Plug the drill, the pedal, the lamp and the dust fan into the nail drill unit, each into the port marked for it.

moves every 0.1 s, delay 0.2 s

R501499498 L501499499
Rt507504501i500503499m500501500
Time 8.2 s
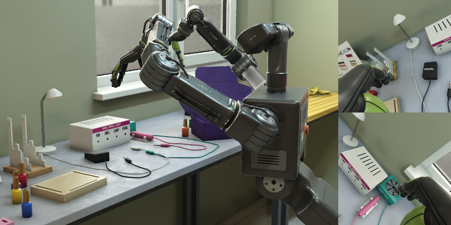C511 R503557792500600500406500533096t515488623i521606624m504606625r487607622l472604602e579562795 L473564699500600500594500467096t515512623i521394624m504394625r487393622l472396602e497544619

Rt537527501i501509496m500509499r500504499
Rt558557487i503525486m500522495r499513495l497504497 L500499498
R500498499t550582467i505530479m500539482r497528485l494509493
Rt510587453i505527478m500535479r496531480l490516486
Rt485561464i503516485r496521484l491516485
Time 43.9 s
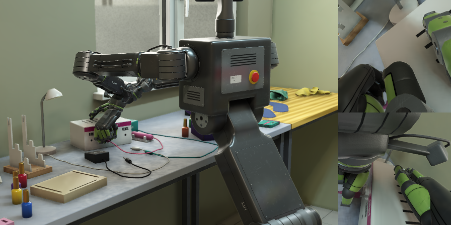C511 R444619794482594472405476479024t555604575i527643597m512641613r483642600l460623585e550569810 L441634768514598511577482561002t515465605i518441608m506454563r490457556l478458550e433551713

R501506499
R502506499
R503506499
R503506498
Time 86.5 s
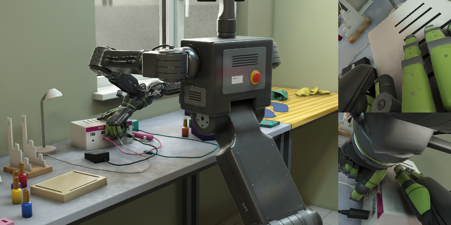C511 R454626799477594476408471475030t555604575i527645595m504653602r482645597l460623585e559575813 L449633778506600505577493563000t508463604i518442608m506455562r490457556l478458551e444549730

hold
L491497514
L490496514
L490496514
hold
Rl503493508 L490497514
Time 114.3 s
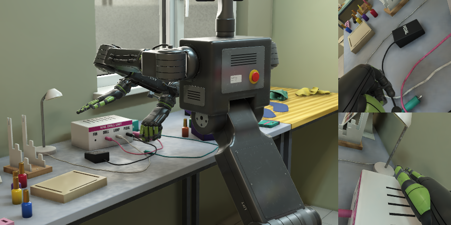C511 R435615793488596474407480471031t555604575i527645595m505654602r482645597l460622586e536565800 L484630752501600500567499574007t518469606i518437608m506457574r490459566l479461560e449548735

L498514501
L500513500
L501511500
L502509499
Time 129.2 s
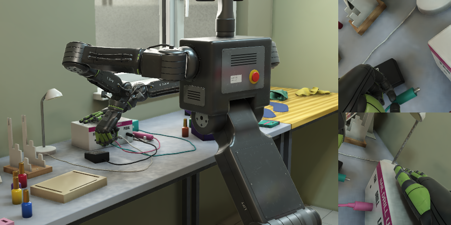C511 R438626787478594475408472474031t555604575i527643598m504657598r481649592l459626581e544573804 L444631750519597517572475565000t518463606i519447607m507455563r490457556l478458551e428542699

Ri500502495m504487514r506483517l505487513 L494502509500498501500
Ri500503494m504486515r506482517 L496505506500498501500
Ri500503495m504485515r506482517 L497504505501498500500
Ri500500501m504486514r506481518l504487512 L498503504501498500500
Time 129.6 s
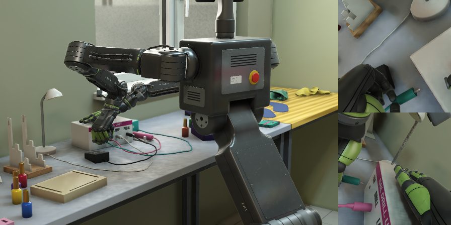C511 R438626787478594476408472474031t555604575i527644597m504656599r482648594l460625583e544574804 L440632755518597517570475567000t518463606i519447607m507455563r490457556l478458551e429542702

Ri499498504m504485514r506480518 L499501503
Rm504487513r506480518 L499500502
Rm504487513r506479518 L499499502
Rm504486513 L499499502
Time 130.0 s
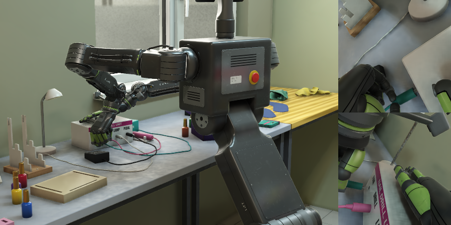C511 R437626787478594476408471474031t555604575i527645595m504654601r482646595l460623585e544573804 L439634757517597518568475568000t518463606i519447607m507455563r490457556l478458551e429543704

Rm504487512r506479518 L499498503
Rr506479518 L499498502
Rm504486512 L500499501
hold
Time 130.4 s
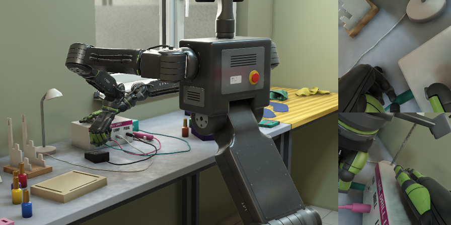C511 R437626787477594476408471474030t555604575i526644597m504653602r482646596l460622585e544573804 L438634758517597518568475568000t518463606i519447607m507455563r490457556l478458551e429543704

Rr506478518
Rm504486513r506478519l505489510
Rm503485514 L500498501t501492496i501508496
L499498502t501491496i502509495
Rm503486513 L498498504
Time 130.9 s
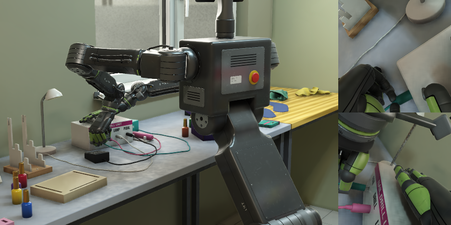C511 R437625787477594476408471474030t555604575i526644597m504653602r482646596l460622586e544573804 L437634758517597518568475568000t517463606i519447607m507455563r490457556l478458551e430544704

Rr506478519 L498498505
Rr507477519 L498498506
L497498507
Rl505490510 L497498507
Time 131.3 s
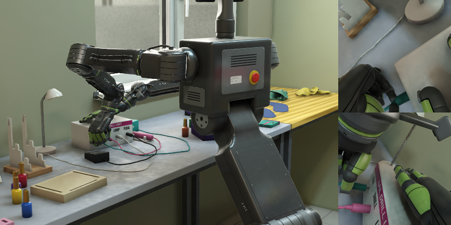C511 R437625787477594476408471474030t555604575i526644597m504653602r482646597l460622586e544573804 L437634759517597518568475569000t516463606i519447608m507455563r490457556l478458551e430544705

L497498507
L497497507
Rr507476519l505490510
hold
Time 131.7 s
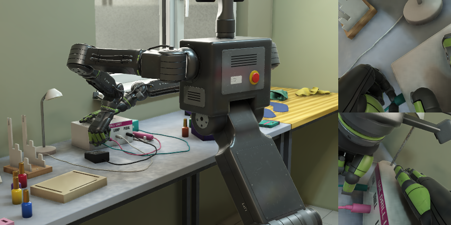C511 R437625787478594476408471474030t555604575i526644597m504653602r482646597l460622586e544573804 L436634760518597518568475569000t515463606i519447608m507455563r490457556l478458551e430544706

hold
Rm504487513l505491509 L496497507
Rr507476520 L495496508
L495496509
Rl505491508 L495495509
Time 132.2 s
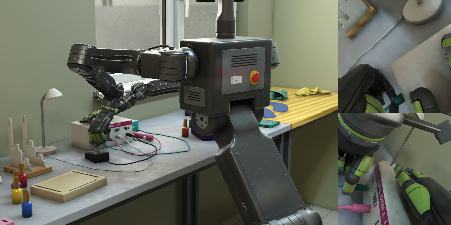C511 R437625787478594476408471474030t555604575i526644597m504653602r482645597l460622586e544573804 L436634760518597517568475569000t515463606i519447608m507455563r490457556l478458551e430544706

Rm504487513r507475520l505492508
Rl505491508
hold
Rm503485514
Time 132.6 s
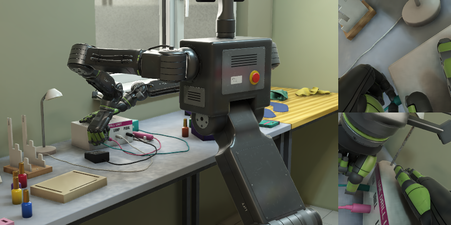C511 R437625787478594476408471474030t555604575i526644597m504654602r482646596l460622586e544573804 L435634761517597518568475569000t515462605i519446609m507455563r490457556l478458551e430544706

Rr507474520
R512522492l504491509 L499497504
R511523493m503486513l504492508 L501497502
R511523494m503486512r507475520 L502498501
R511523494 L502498499
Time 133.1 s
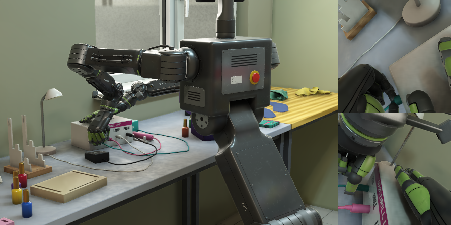C511 R437625787477594475408471474029t555604575i526644597m505653603r483645597l461622586e543574804 L436633761517597518568475569000t515462605i519446609m507455563r490457556l478458551e430544706

Rm502488511l502493507 L502498499
Rm501488511r505475520
Rm501489510r504475520l501493507
Rm500489510l501494507
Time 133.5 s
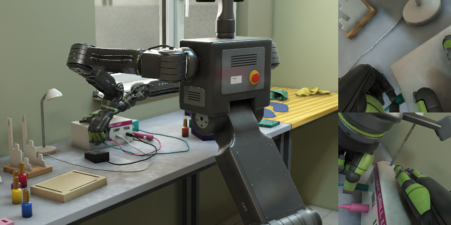C511 R437625788477594475408471474029t555604575i526644597m506652603r484645598l462622586e543574804 L436633761517597518568475568000t517462606i519447608m507455563r490457556l478458551e430544706

Rl500494507
R511522494r504475520
R510522495m500489511r504475520
Rl500494506 L502499499
R510522495m499490510r503475519
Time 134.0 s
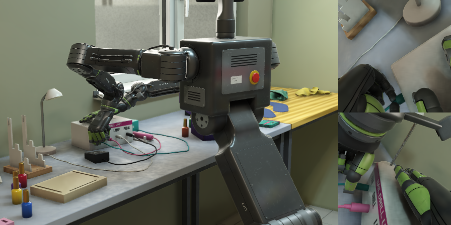C511 R437625787477594476408470474029t555604575i526644597m506653603r484645597l461622587e543574804 L436633761517597518568475568000t517462606i519447608m507455563r490457556l478458551e430544705

hold
Rl499495504
Rl499495504
Rm499491508l499495503
Rm499492508r503477518l499496502 Lt501491496i502510494
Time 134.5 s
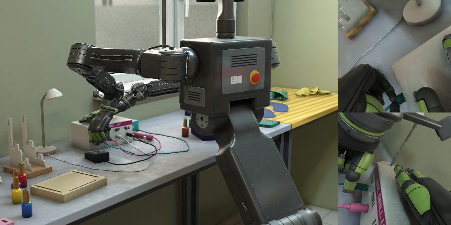C511 R437625788476594476409470473029t555604575i526644597m505652604r483644598l461621588e543574803 L436633760517597518568475568000t517462606i519447608m507455563r490457556l478458551e430544705

Rl499496502 Lt501496498i501504496m500501503r500501502l500501501
Rl499496502 Lt500504500i499494499m500502507r500502506l501501503
Rm499491509l499497502 Lt500510501i498487499m500501507r500501506l501502507
Rr503476520l499498501 Li498487500m499500505r500502508l500501505
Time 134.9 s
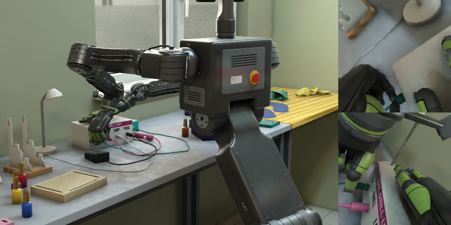C511 R437626787477594476409470472030t555604575i526644597m504653602r483645597l460622585e543574803 L436633760517597518568475568000t518463606i519446608m507456564r490457557l478459551e430544705

R509521495l499500500 L500500500t500508502
Rl499497504 Lt500503500i500497500m500500505l500500502
Rm500490510 Lm500500504
Rr504474522l500496506
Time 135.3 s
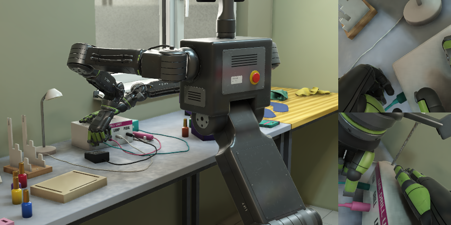C511 R437626787477594475409470472030t555604575i526644597m504654601r482646596l460623583e543574803 L437633760517597518568475568013t518473607i517433608m506456571r490460565l478460557e430544705

R508516496 Ll500500501
R508512497r504473522 L500498499
R506507498m500490510l500496504 L501493497
R506501498 L502487493l501500501
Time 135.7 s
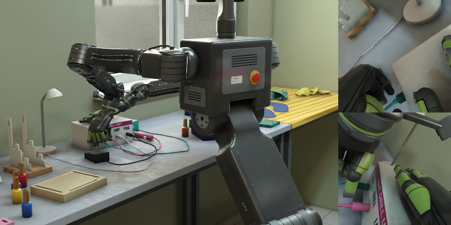C511 R437625787478594475408471472030t555604575i526644597m504653602r482645597l460622586e543574803 L437633760517597518569475568014t518473606i518432607m506456574r490460566l478461559e430544706

R505495499m500493507 L506479486
R505490501r503476517l500501499 L511474480
R507483501m500495504l500503497 L515471476e496481480
R510477502m500505495l500504496 L518471474499500500500
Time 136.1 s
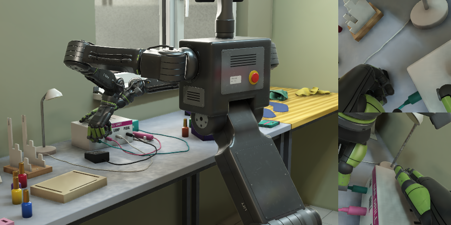C511 R437621788483595475407476471026t555604575i526644597m504645610r483636607l460619589e541569804 L438625755517597518568475568014t518473606i518432607m506456574r490460566l479461560e428539699

R514472505m500508492r502489506 L519470473
R517469507m500508492r499510493 L518472473
R516472507r498520486 L515476477
R515478506m500502498r497520486 L513480481
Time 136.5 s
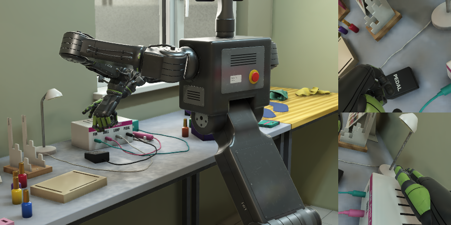C511 R442610790487596475407479471029t555604575i526644597m504651604r486621616l460623585e546562810 L446612743517597518569475568014t518473606i518432607m506456574r490460566l479461560e427532689

R512485505r498511491 L510485486
R509489504r499508492 L507489491
L504494496
R502497500 L502498499
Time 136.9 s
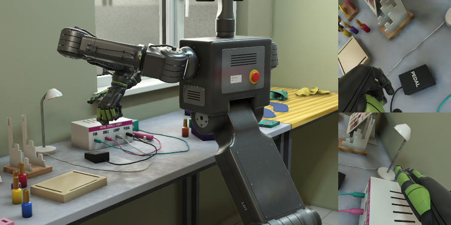C511 R447603792487596475407480471030t555604575i526644597m504654602r483640602l460623585e550558813 L450606737517597518569475568014t518473606i518432607m506456574r490460566l479461560e427529684

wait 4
L502499500
hold
L502498500
hold
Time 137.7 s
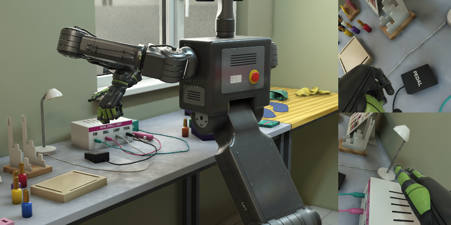C511 R447602793487596475407480471030t555604575i526644597m504654602r483645598l460623585e550557814 L451606736517597518568475569014t518473606i518432607m506456574r490460566l479461560e427529683

hold
hold
hold
hold
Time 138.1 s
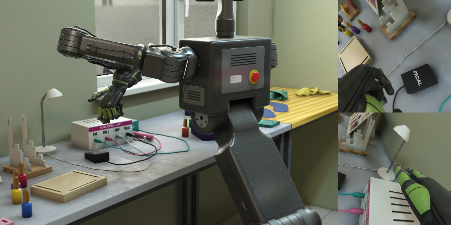C511 R447602793487596475407480471030t555604575i526644597m504654602r483645598l460623585e550557814 L451605737517597518568475569014t518473606i518432607m506456574r490460566l479461560e427529683

hold
hold
hold
hold
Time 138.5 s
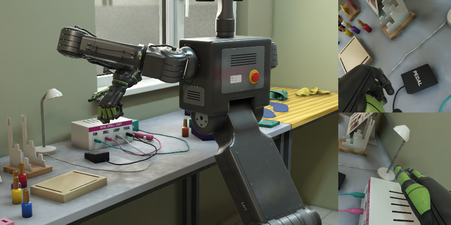C511 R447602793487596475407480471030t555604575i526644597m504654602r483645598l460623585e550557814 L451605737517597518568475569014t518473606i518432607m506456574r490460566l479461560e427529683

hold
hold
hold
hold
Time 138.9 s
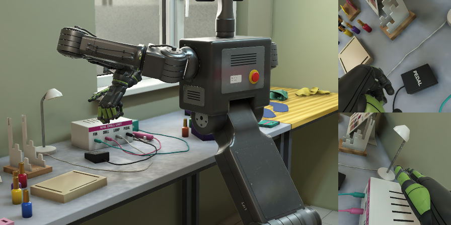C511 R447602793487596475407480471030t555604575i526644597m504654602r483645598l460623585e550557814 L451605737517597518568475569014t518473606i518432607m506456574r490460566l479461560e427529683

done
